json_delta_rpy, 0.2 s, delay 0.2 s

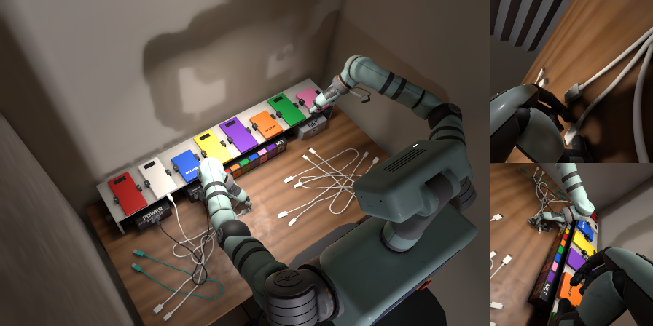R 498 -267 1043, 8 -2 -100, 26 97 0, 11, tips 14 22 90, 14 56 91, 5 37 63. L 475 61 799, 12 -24 -96, 90 44 0, 12, tips 14 -22 91, 14 -57 92, 5 -36 62. Base. Camera -61 446 2074, 44 -32 -84, -56 -83 2

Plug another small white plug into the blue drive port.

{"left": {"grip": 0.05, "thumb": {"thumb_x": 0.0, "thumb_y": -2.0, "thumb_z": 0.0}, "index": {"index_x": 0.0, "index_y": 2.0, "index_z": 0.0}}}
